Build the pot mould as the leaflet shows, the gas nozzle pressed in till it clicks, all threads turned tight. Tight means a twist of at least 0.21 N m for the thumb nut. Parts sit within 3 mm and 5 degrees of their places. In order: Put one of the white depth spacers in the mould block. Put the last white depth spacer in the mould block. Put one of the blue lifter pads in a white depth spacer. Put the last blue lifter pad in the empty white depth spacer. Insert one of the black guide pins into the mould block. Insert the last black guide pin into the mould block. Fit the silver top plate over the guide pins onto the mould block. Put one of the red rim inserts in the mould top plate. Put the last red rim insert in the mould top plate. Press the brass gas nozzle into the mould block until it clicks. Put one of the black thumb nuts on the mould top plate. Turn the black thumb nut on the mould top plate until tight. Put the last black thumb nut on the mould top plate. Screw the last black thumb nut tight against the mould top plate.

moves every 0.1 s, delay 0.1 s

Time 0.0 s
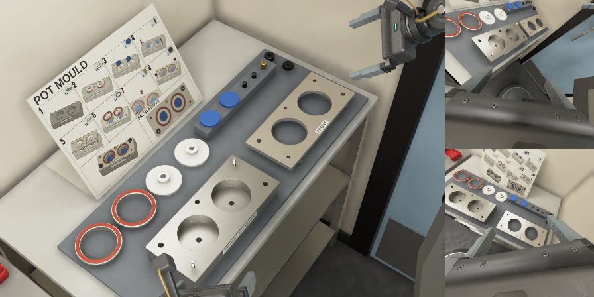C551 R565703484431566530507465593110e673672466 L494718361526566571594468495110e477693253

hold
R500498500 L500498500
R500492500e500492500 L500492500e500492500
R500484500e500484500 L500484500e500484500
R500478500e500479500 L501478499e500479500
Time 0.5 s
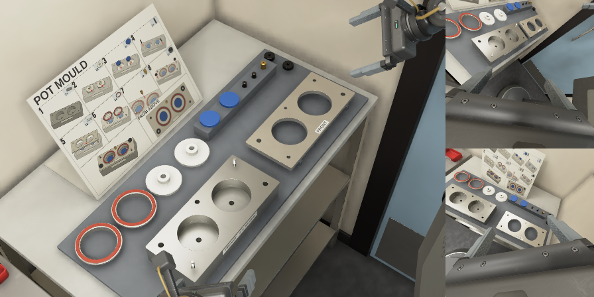C551 R565701484431566530507465593110e673670466 L494716361526566571594468495110e477691253

R501475499e500477500 L501475499e500477500
R500475499e500477500 L500475500e500476500
R500478500e500479500 L500479500e500479500
R500479500e500479500 L500479500e500480500
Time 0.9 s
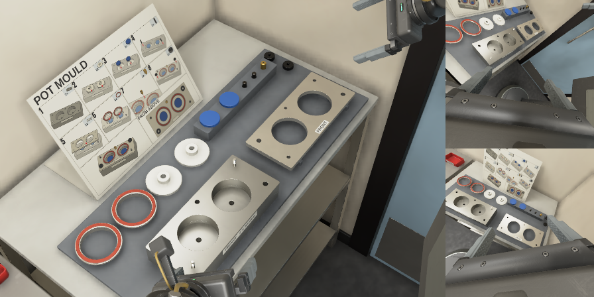C551 R565691484431566530507465593110e673661466 L494705361526566571594468495110e477682253

R500479500e500479500 L500479500e500479500
R500480500e500479500 L500480500e500479500
R500479500e500479500 L500479500e500479500
R500480500e500480500 L500480500e500480500
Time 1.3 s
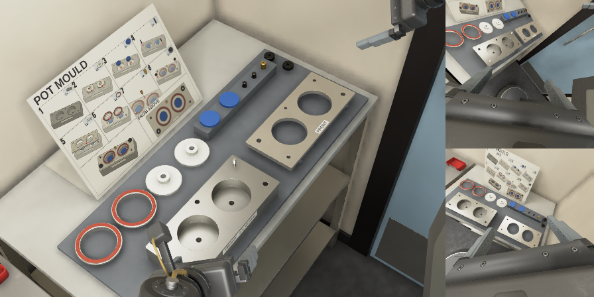C551 R565682484431566530507465593110e673652466 L494696361526566571594468495110e477672253

R500485500e500483501 L500485500e500483499
Re500491501
hold
hold
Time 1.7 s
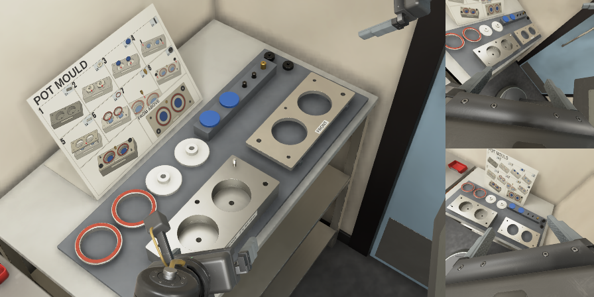C551 R565677484431566530507465593110e673645466 L494691361526566571594468495110e477666253

hold
hold
hold
B508500502
L500499500 B523500504
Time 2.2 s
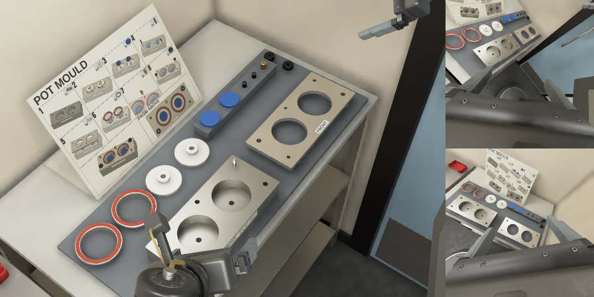C551 R565677484431566530507465593110e673645466 L494691361526566571594468495110e477666253

B538500507
R491502502 B547500510
B548501511
B541500509
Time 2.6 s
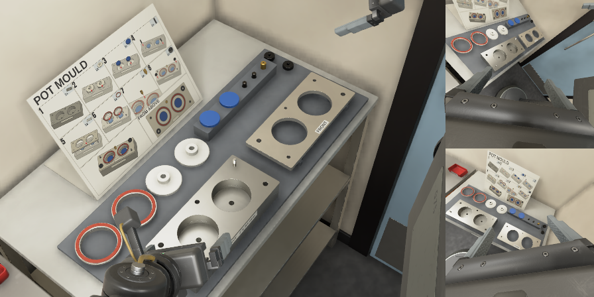C551 R550676487430566529505465593110e657645472 L481691363525566571595468497110e465666255

B527500504
hold
hold
hold
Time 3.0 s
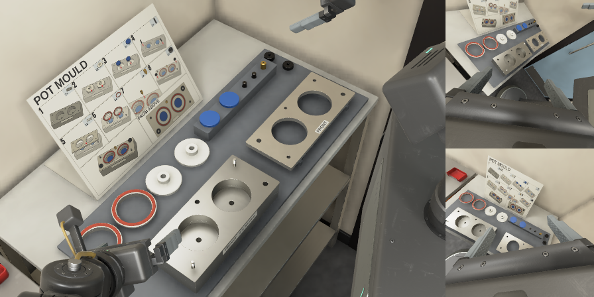C551 R533677490430566527503465594110e642645476 L466692365524566571594467499110e455666256

hold
hold
hold
hold
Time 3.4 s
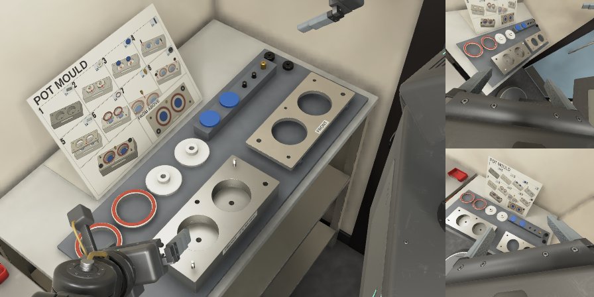C551 R535677490430566527504465594110e643645476 L469691364524566572595468499110e455666256

hold
hold
R500500500
R494503501498500500500
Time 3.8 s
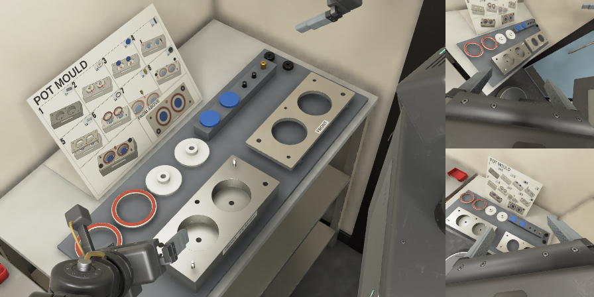C551 R536676490430566527504465594110e643645476 L469691364524566572595468499110e455666256

R489507501495501501500
R485511502492501502500e486510513
R481516502490502502500e481513518
R475521502488503502500e475516522
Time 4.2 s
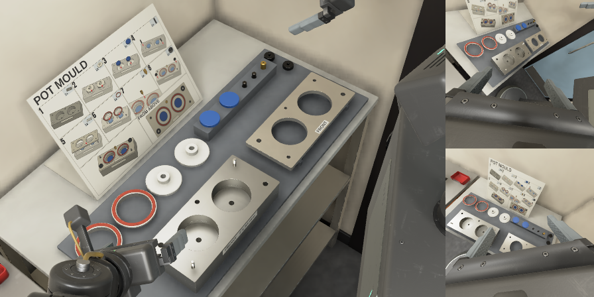C551 R531679490429567524505471596110e640647479 L468691364524566572595468499110e455666256

R469526501486503501500e470517524
R464531499484503500500e464517524
R460537496483504498500e458520526
R457542492482505497500e451522525
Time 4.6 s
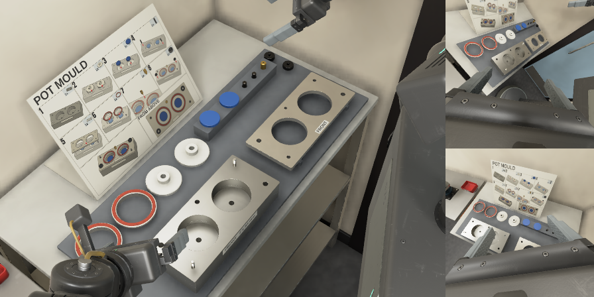C551 R519690491429569512509492599110e627654489 L468691364524566572595468499110e455666256

R455547488483505495500e446521523
R455552484484505493500e441521520
R455554479486506492500e438523515
R457557475489506490500
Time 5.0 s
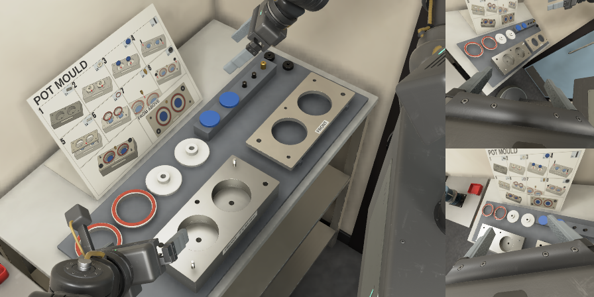C551 R499711486434575498517517597110e604663500 L468691364524566572595468499110e455666256

R460559472491505488500e431519506
R465558471494505488500e434511500
R469554472498505489500e434508494
R475553473501505489500e436507490
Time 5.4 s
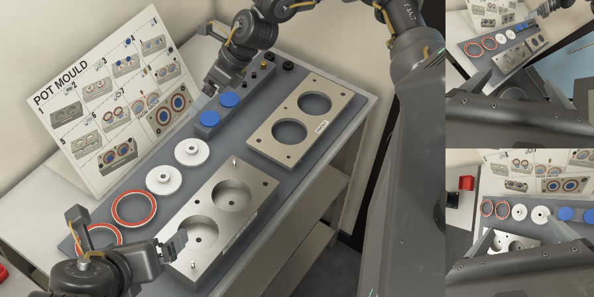C551 R482735475447584492528527592110e576671502 L468691364524566571595468499110e455666256

R479547477503504490500e441507486
R482543480505504491500e444505483
R485537484506503492500e450501482
R487531489507502494500e456500481
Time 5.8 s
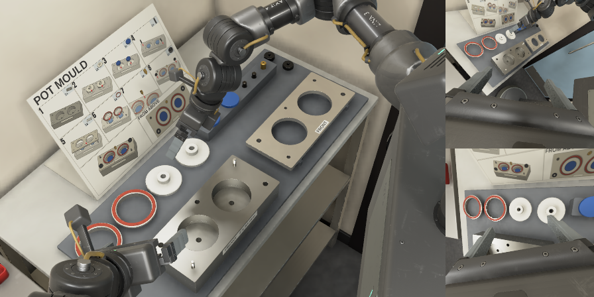C551 R472757465460592498538519591110e550675497 L468691364524566572595468499110e455666256

R489525493508502496500e462502480
R491519495508502497500e468500482
R493514496507501498500e475500485
R494510498505500499500e482500488
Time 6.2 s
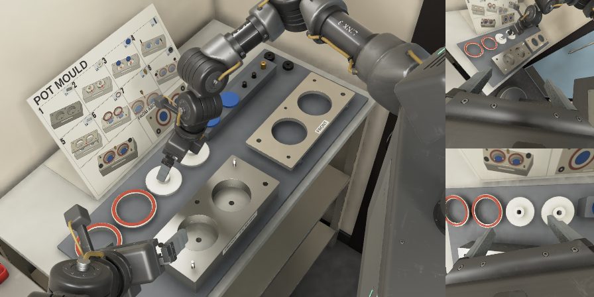C551 R467768462468594509542506591110e533675489 L468691364524566572595468499110e455666256

R496506499503500499500e488499492
R498503500
R500501500501500500500
hold
